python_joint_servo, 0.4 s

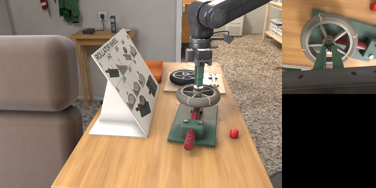R joints -6 45 66 0 69 -168, 649 0 129, -1 0 -100, 9 100 0, 12. Torso joints 427. Camera 952 790 457, -12 -91 -41, -99 15 -4
arm.servo_j([-0.111, 0.779, 1.157, 0.000, 1.209, -2.937])
arm.gripper.move(0.012)
torso.move(0.427)

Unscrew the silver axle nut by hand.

arm.servo_j([-0.111, 0.779, 1.157, 0.002, 1.209, -2.937])
arm.gripper.move(0.026)
